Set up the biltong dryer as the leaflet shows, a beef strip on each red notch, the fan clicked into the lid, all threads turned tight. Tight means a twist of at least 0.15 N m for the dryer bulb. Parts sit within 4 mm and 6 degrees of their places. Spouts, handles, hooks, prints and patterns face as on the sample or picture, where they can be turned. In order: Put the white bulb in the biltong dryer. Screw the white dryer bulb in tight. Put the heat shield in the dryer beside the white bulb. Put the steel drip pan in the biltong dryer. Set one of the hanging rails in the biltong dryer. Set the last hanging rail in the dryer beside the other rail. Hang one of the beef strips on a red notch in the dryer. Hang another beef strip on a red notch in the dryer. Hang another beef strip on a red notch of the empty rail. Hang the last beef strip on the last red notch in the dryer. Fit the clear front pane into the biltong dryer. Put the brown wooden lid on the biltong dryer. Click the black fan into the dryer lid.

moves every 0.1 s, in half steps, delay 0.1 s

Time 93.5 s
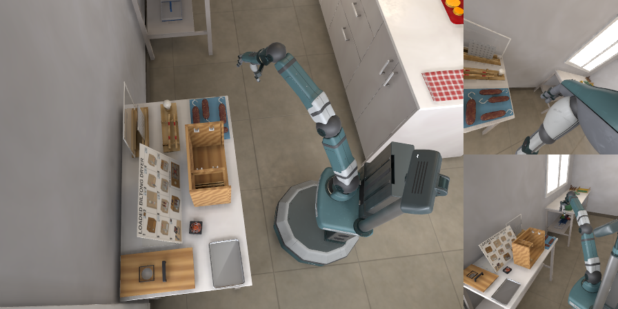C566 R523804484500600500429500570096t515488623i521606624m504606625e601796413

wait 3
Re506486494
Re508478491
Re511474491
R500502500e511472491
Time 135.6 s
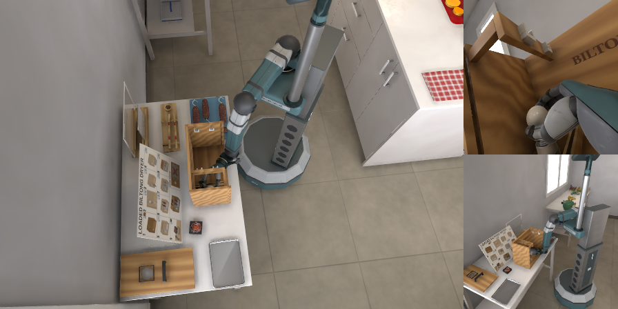C566 R479890375494523403412453494037t516520624i521572625m504572625e518808446

R502494501531500504500t500497500i500504500m500504500
R501490498554500509500t500497500
R503486492575494521500m500503500
R502486489590484531500
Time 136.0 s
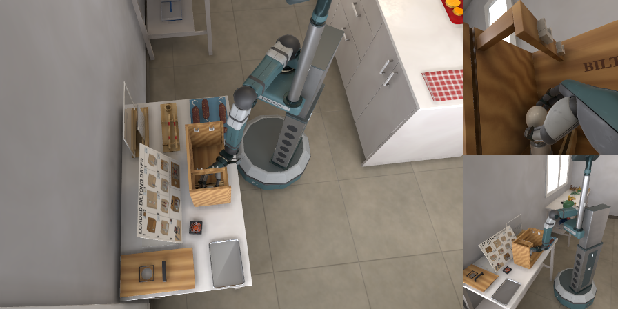C566 R479889375492555417416451476044t516517624i521576625m504576625e519791446

R505488489590474545500
R508490491582464557500
R510496492569458570500
R509500494555454580500
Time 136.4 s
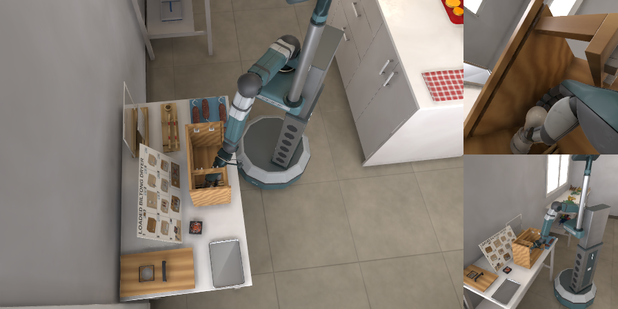C566 R479889374475587458449451429045t516516624i521576625m504577625e523776447

R509504497538456587500
R513506499523462592500
R511510502510472583500
R508510503501482568500t499501500
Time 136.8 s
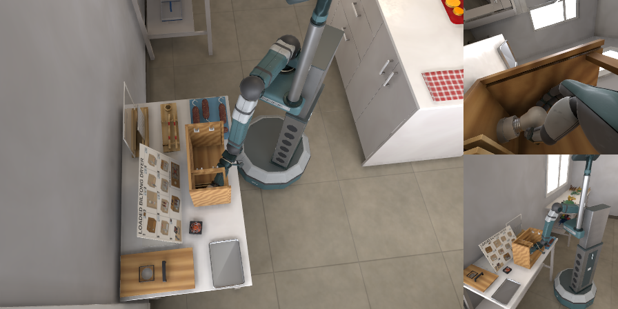C566 R480889374435566462503452412045t516516624i521576625m504577625e525782444

R504506501498492539500
hold
hold
R499498502501500496500i500495500m500495500
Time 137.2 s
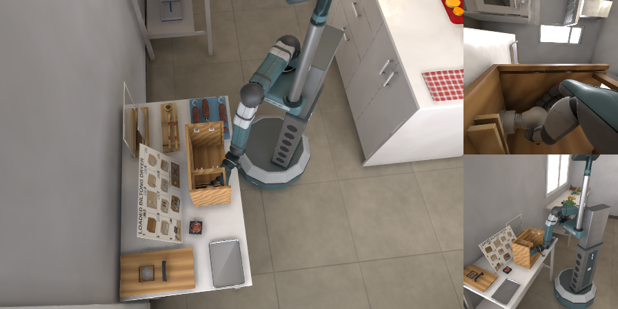C566 R480890374426553459514453413045t515516624i521576625m504577625e525787443

R499496502501502491500
R497494501502506475500i500495500m500495500
R496494499501510455500i500495500m500495500
R493492500497518436500i500501500m500495500
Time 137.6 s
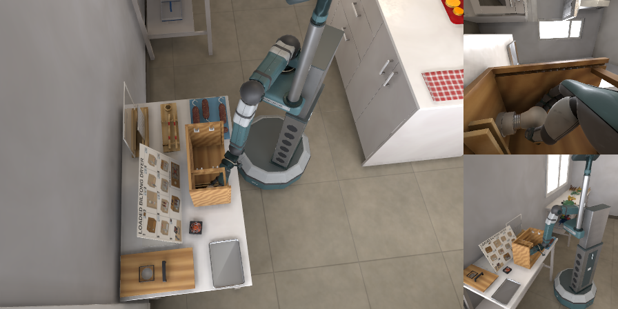C566 R480889374435566462502452412040t515517624i521571626m504572626e525782444

R491492499490528424500t501503500i500499500m500499500
R490494501478534421500t501508499i500496499m500499499
R491496503469538424500t501513498i500492498m500498498
R492498504457540431500t501509499i500494499
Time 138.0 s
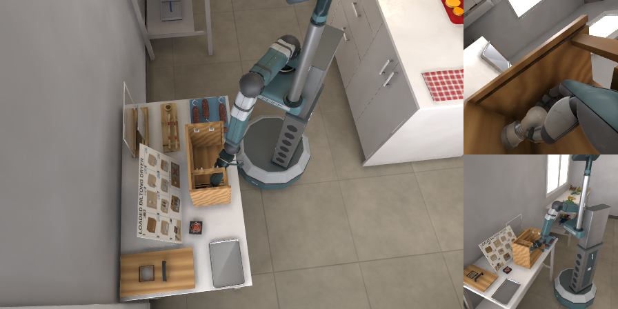C566 R480889374467587463461452422037t515518624i521571625m504571625e524776446

R493500507447538439500t502510499i499493499m500495499
R496504509436534448500
R496508509429530455500t503511498i499492498
R498510511422522465500t504513498
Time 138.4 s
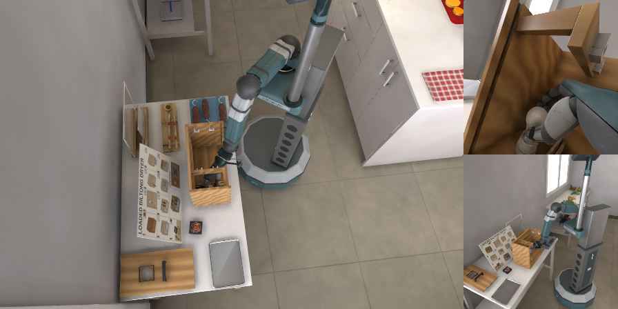C566 R479889374490575434423452457036t513519624i521571626m504571625e521780447

R498514511419514473500i500491498m500494499
R499514509427506483500
R500512507441502492500
R501508506464500496500t502513498
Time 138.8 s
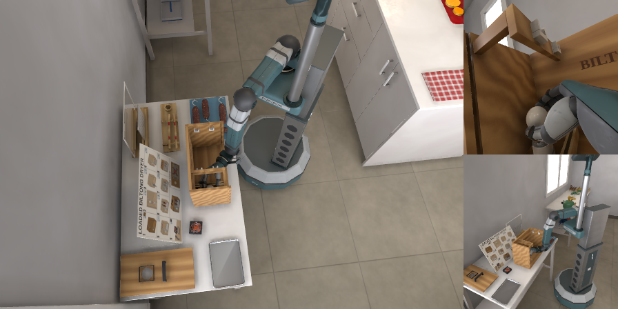C566 R479890375494528404412453492036t515520624i522571626m504571625e518805446

hold
R501500503497500501500
hold
Rt501509498i499492498m501495498
R502500501504500501500t500503500i500497500m500498500
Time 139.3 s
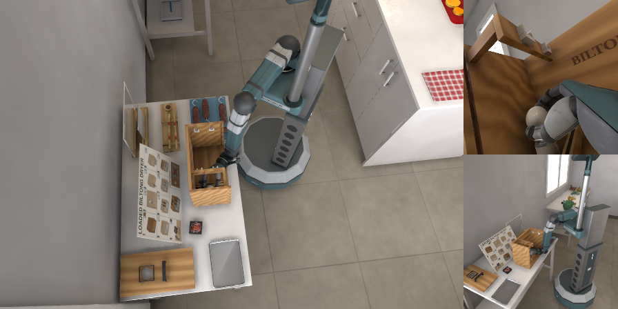C566 R479890375494522403412453495036t515520624i522571626m504571626e518808446

R502498501511500502500t500499500i500501500m500501500
R501496498530500505500t500497500i500503500m500503500
R501492496554500509500t500496500i500504500m500504500
R503486492576494519500
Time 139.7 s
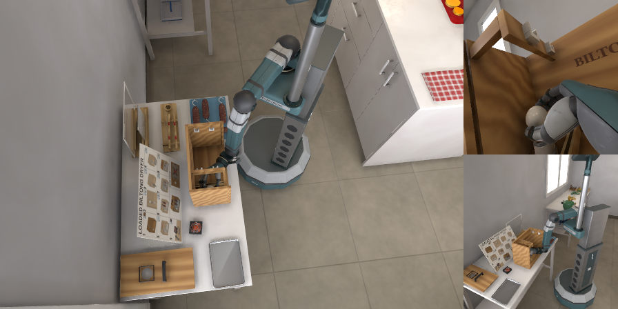C566 R479890375493537407413453488041t516517624i522574626m504574626e518798446

R504486491589484532500i500502500
R505488489589474547500t500501500i500502500m500501500
R507490490582464557500i499501499
R508496491569458567500t500502500
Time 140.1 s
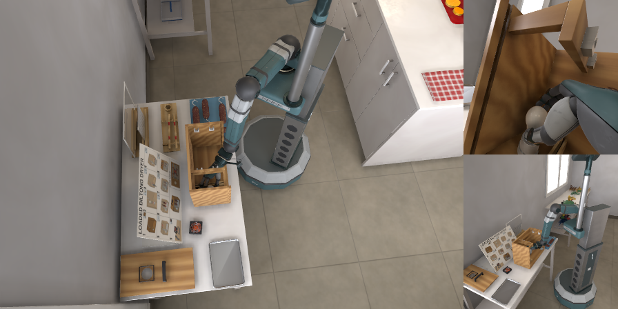C566 R479889374487578439427451452046t515515624i522576626m504576626e521780447

R511500495555454577500
R511504498540456589500
R513506499525460593500
R509508501510472583500
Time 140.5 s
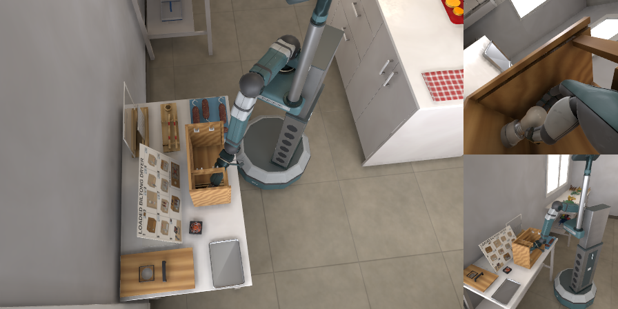C566 R480889374455582465477452415044t515517624i521577625m504576626e524777446

R506508502499482567500
R504506501498492539500
hold
hold
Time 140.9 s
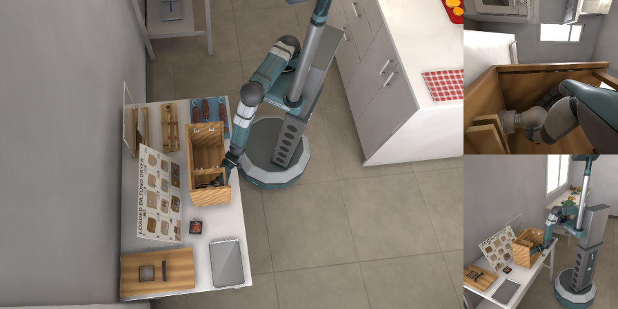C566 R480890374426554459514453413045t515517625i521577625m504576626e525787443

R502500501499500497500i500495500m500494500
R500500500500502493500
R498496499500506474500m500494500
R496492499501510455500i500496500
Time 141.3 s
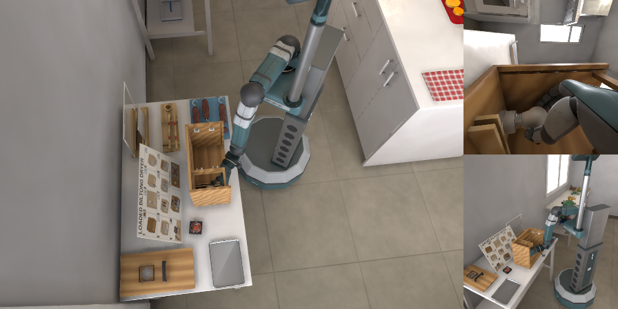C566 R480890374428557460511453413041t515517625i521573625m504572626e525785443

R493492500497518436500i500496500m500499499
R491492499490528424500i500498500
R490494501478534421500t500506499m501497499
R489496505469538424500t501511499i500495499m501495499
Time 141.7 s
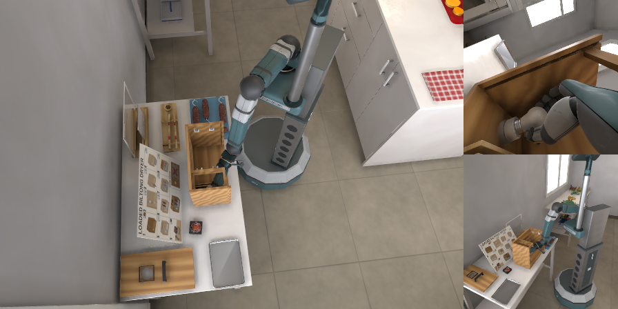C566 R480889374453581465480451415040t515517625i521571625m504571625e524777446

R491498506459540432500t501514498i500492498m500494499
R493502507447538439500
R496504509436534448500t502513498i499491498m500492499
R495508511429530455500
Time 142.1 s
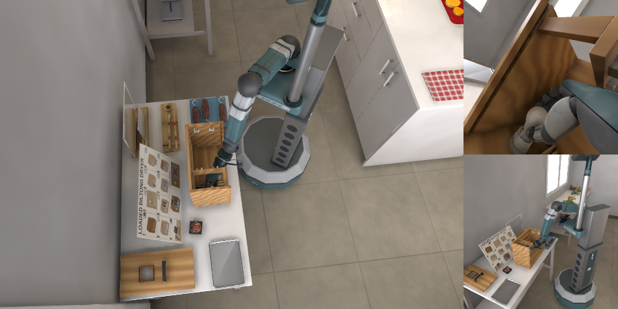C566 R479889374487581443430452447036t514519624i522570625m504571625e521780447

R498512511423522464500t503513498m501492498
R498514511419514473500
R499514509427506483500
R500512507442502490500
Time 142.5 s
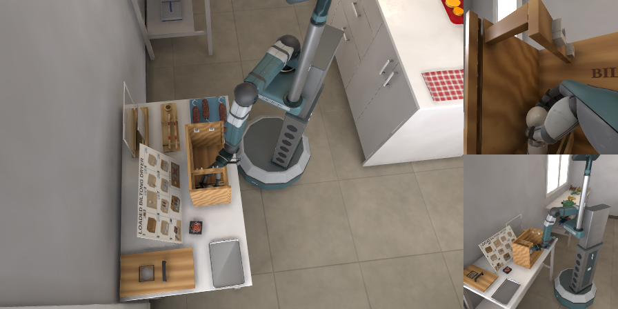C566 R479889375493548413414453481036t515519624i521570625m504570625e519795446

R501508506464500496500
hold
hold
R501502503502500501500t502510498i500493498m500494498
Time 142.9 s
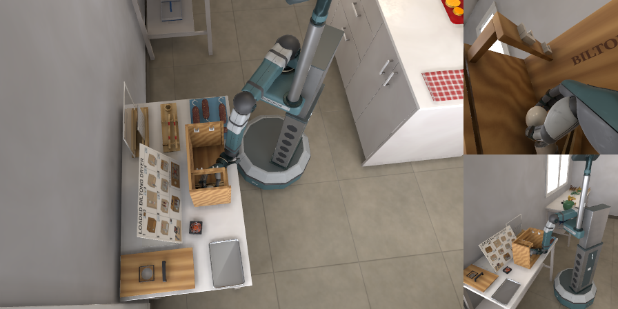C566 R479890375494523403412454495036t515519624i521571626m504571625e518808446

R502500501511500502500t501503500i500498500m500498500
R503496499531500504500t500499500i500501500m500501500
R502492497554498509500t499497500i500503500m500503500
R503488492575494521500t499496500i500504500m500504500
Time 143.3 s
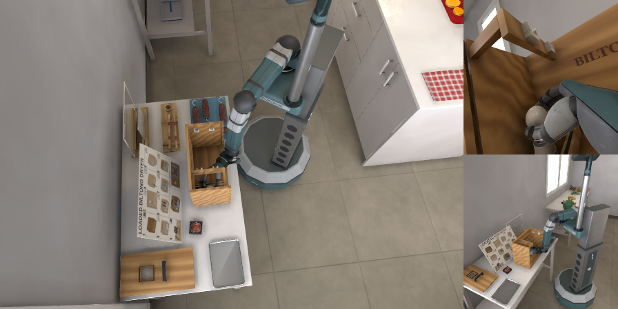C566 R479890375493537407413453488039t516518625i521573626m504572626e518798446

R503486488589484532500
R506486487589474547500t500499500i500503500m500503500
R508490491580464557500t500501500i500501500
R509496494569458570500
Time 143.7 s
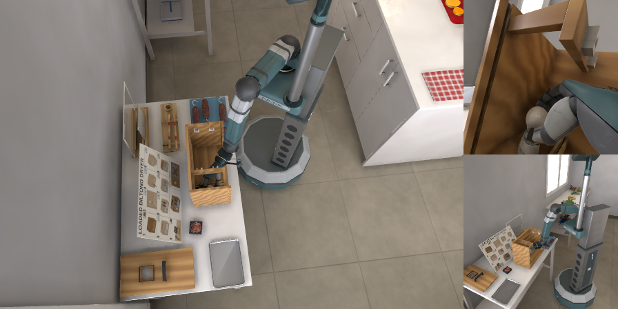C566 R479889374485581444432451446046t515515625i521576626m504576626e522778447

R509500494555454580500
R512504496540456589500t500501500
R513508499525462593500
R511510502510472583500
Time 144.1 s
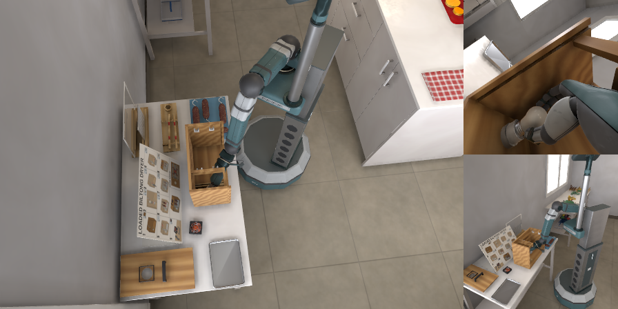C566 R480889374454581465478451416045t515516625i521576626m504577626e524777446

R506508502499484567500
R504504501498492539500
hold
hold
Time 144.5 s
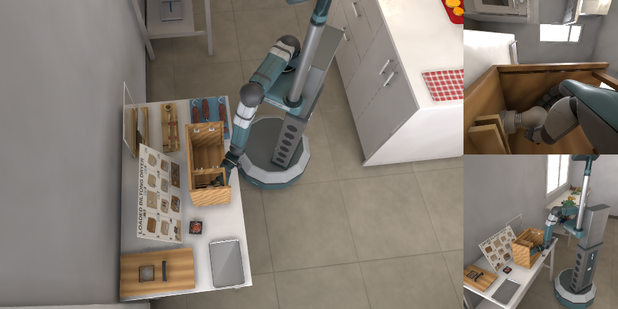C566 R480890374426554459514453413045t515517625i521576626m504577626e525787443

hold
R498502499501500496500i500494500m500494500
R498500499502502489500
R496496499502506472500i500494500m500494500
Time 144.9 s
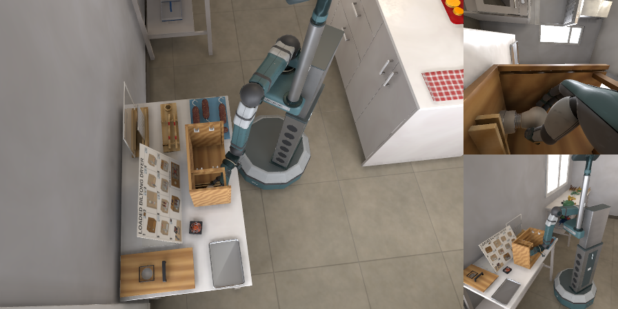C566 R480890374427555459513453413042t515517625i521574626m504574626e525787443

R494494498501510455500i500493500m500494500
R493492500497518436500t500504499i500497499m500499499
R493492500490528424500t501509499i499494499m500498499
R491494503480534422500t501514498i499492498m500497499
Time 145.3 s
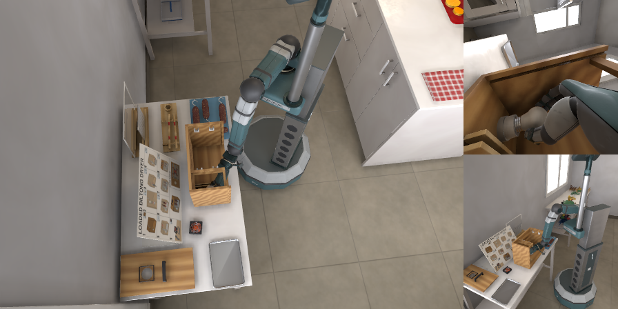C566 R480890374448578465486452414039t515517624i522570626m504571626e524777446

R491496503467538426500t502514498i499491498m500496499
R491498506457540431500t502514497i499489497m500494498
R493500507447538439500t503513498
R494504508437534447500
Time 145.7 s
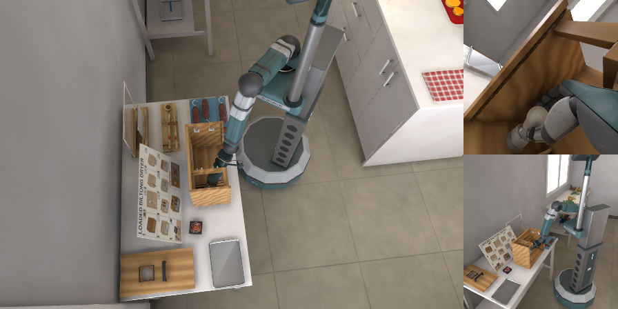C566 R479890374482586452438452437036t513519624i521570626m504570625e522778447

R498508511429530455500m500495499
R498510511420522464500
R499514509417514474500
R500514507426506485500
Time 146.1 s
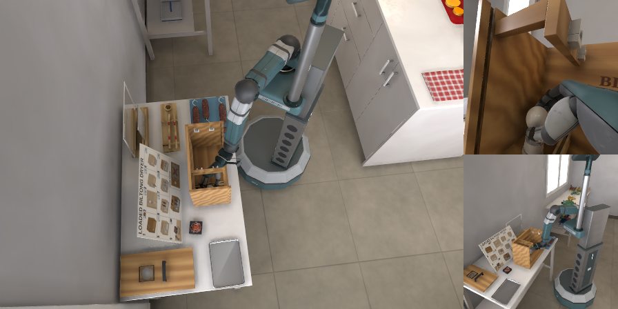C566 R479890375493554416415453477036t513519624i521570626m504571625e518795446

R500512507441500492500
R501506506466500497500
hold
R501500506497500501500
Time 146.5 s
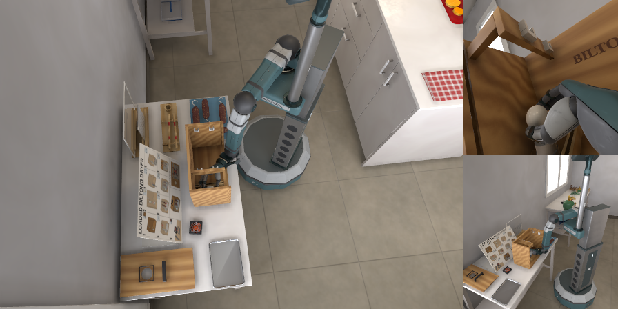C566 R479890374494523403411454494036t515520624i521571626m504571625e518809446

hold
Rt501510498i500491498m500496499
R502498504503500502500t500503500i500497500m500499500
R503498502509500504500t500499500i500501500m500501500
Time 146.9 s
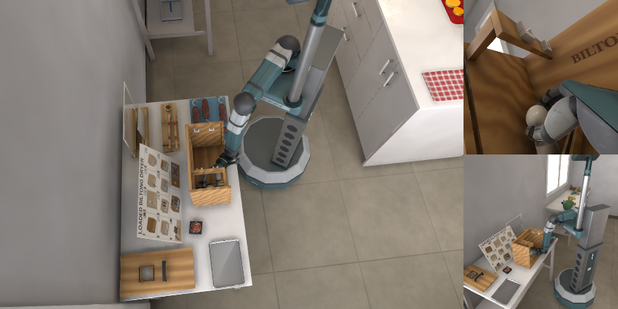C566 R479890375494523403411454494036t515519624i521571626m504571625e518809446

R503494499530500505500t500497500i500503500m500503500
R502490497554498509500t500496500i500503500m500504500
R504486493575494521500t500497500
R504486491589484532500t500499500i500504500m500503500
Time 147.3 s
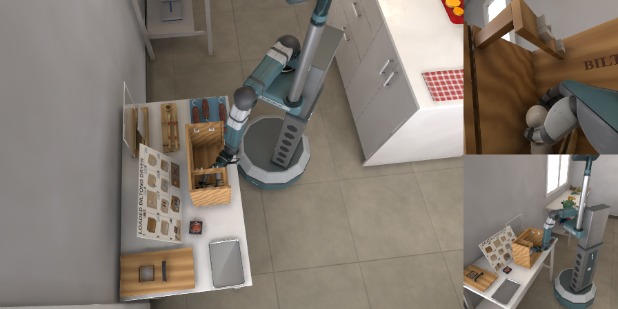C566 R479890374493549413414453481043t515516624i521574626m504574625e518798446

R505488489590474545500t500501500
R507490490582464557500i500502499
R509496494567458568500
R511500495555454580500t500501500i500499500
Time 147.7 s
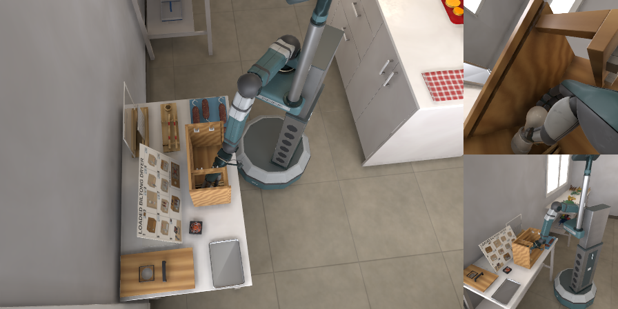C566 R479889374480586454442452435045t515516624i521577625m504576625e522778447

R511504498540456589500
R511506498525462593500
R509510501510472583500
R508508503501482568500
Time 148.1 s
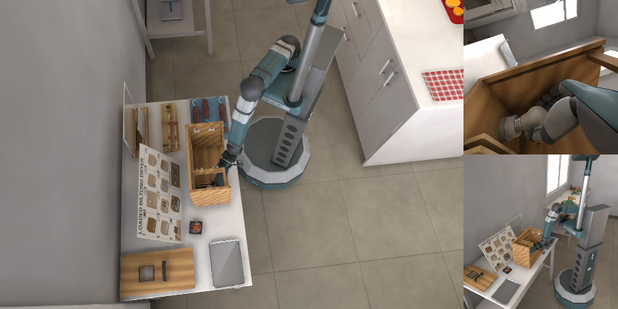C566 R480890374435566462502452412045t516517624i521576626m504577625e524783444

R506506502498492539500
R502502501
hold
hold
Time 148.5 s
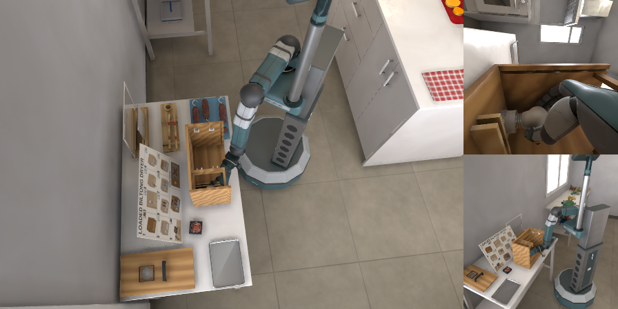C566 R480890374426554459514453413044t516517624i521576626m504577625e525788443

R501500498499500497500t500505500i500494500m501495500
R501498498501502491500
R498494499502504475500t499500500i500494500m500495500
R494492498501510455500i500498500m500495500
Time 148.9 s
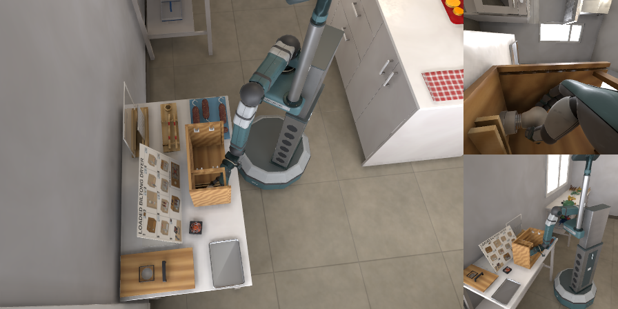C566 R480890374429558460511453413039t515518625i521572626m504573625e525787443

R492492497497518436500m500495500
R491492499490528424500t501501500m500495500
R492494502480534422500t501505499i500496499m500499499
R491496503467538426500t502510499i500493499m500498499
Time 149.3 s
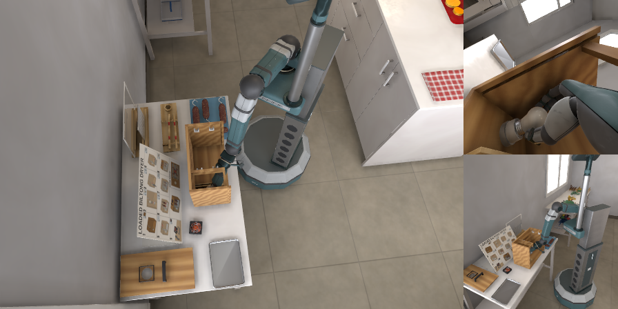C566 R480890374458584465474452416039t514516625i521571626m504569626e524778446

R491500506456540433500t502515498i499490498m500496498
R493502507447538439500t502514498
R496504509437534447500t502509499i499493498m500496499
R497506512429530455500t503510499
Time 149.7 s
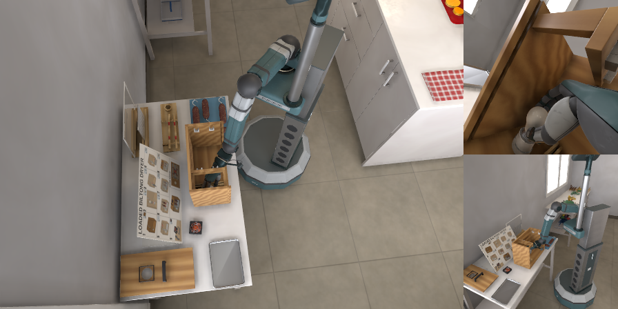C566 R479890374489578439426452452036t513518624i521569626m504570625e521780447

R498510511420522464500t504512499i500492498m500495499
R499514509418514472500t504513498i500490498
R499514509427506483500
R500512507442502490500t502512498
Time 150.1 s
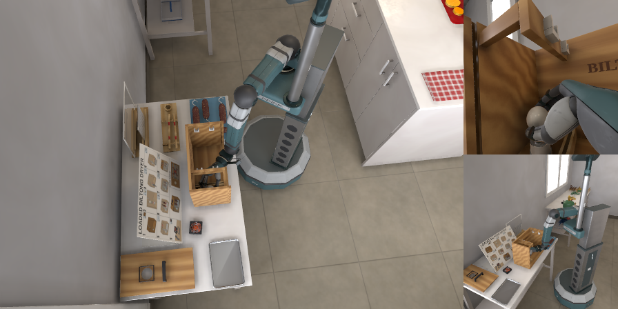C566 R479890374493542409413453485036t515519624i522570626m504571625e519795446

R501506506466500497500i499490497m501493498
R501502506
hold
R501500506499500502500
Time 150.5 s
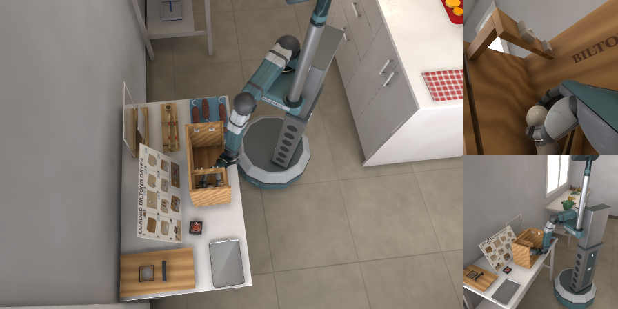C566 R479890374494523403411454494035t516520624i522570626m504571625e518809446

Rt500508499i499492498m500495499
R502498504503500502500t500503500i500497500m500498500
R502498504511500502500t500499500i500501500m500501500
R503494502530500505500t500497500i500503500m500503500
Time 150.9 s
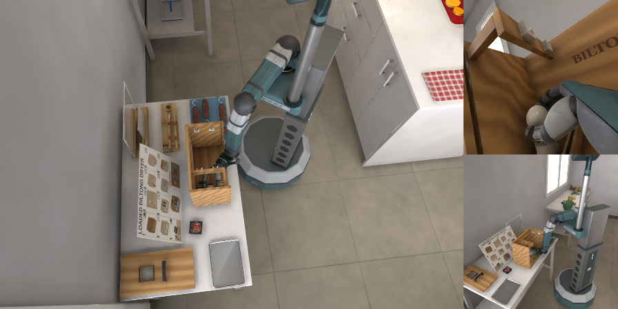C566 R479890374494526404412454493037t516519625i522571626m504571626e518807446

R502490497553500511500t500496500i500504500m500504500
R503486492575494521500
R504486491589484532500i500502500
R507488490590474545500t500501500i500503500m500502500
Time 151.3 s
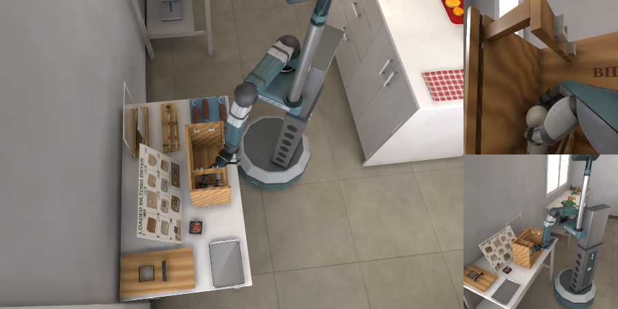C566 R479890374491568427420451465045t516515625i522575626m503575626e520786446

R507492490582464557500i500502499
R508496491569458570500
R509498494555454580500t499501500m501500500
R511504498540456589500i499500500
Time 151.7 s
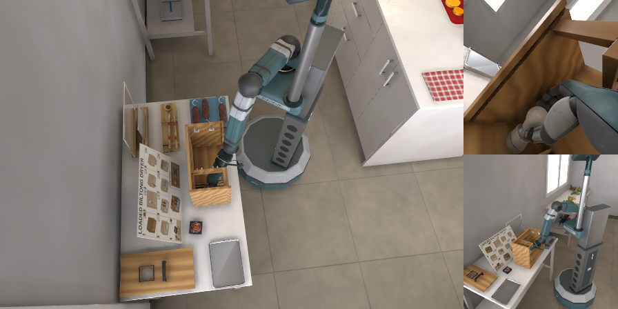C566 R479890374466586463463451421045t516516625i522577625m504577626e523776447

R513508499523462592500
R511510502510472583500
R508508503501482568500
R504504501498492539500
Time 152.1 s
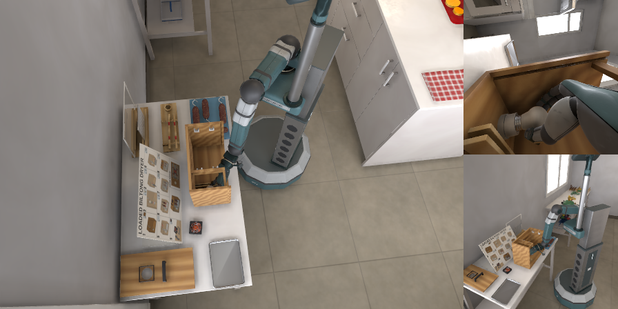C566 R480890374429558460511453413045t515516625i521577625m504576626e525786443

Rt500501500
R500500500
hold
Ri500495500m500494500
R500500500499500497500
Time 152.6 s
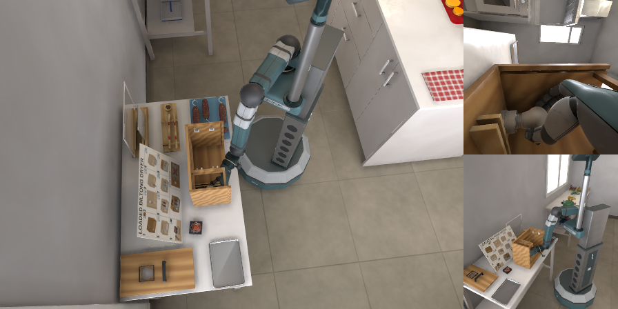C566 R480890374426553459514453413045t515516625i521577625m504576626e525788443

R500498500501502491500i500495500m500494500
R497496501503506473500i500495500m500494500
R496494499503510456500i500495500m500499500
R493492500497518436500t501504500i500498500m500498499
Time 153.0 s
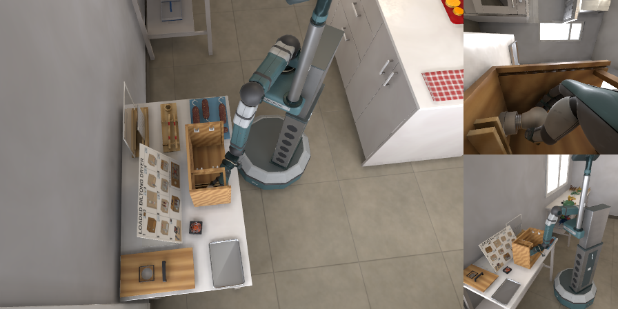C566 R480890374433563461505452412039t515516625i521571626m504570626e525783444

R490492501489528423500t501510499i500496499m500498499
R490494501478534421500t501514498i500493498m500495498
R491496503469538427500t501510498i500494498m500496498
R492498504459538432500t502511498i500493498m500494498
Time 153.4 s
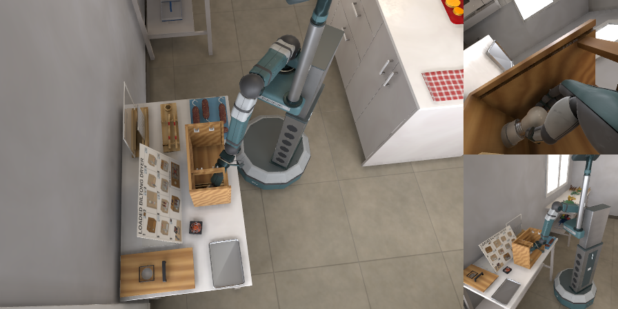C566 R480890374467587463461452422037t513518624i521570625m504570625e523776447

R494500508447538439500t503510499m500494499
R496504509437534447500t504511499
R496508509427530454500t505513498i499492498
R498512511420522464500t505514498m500493499
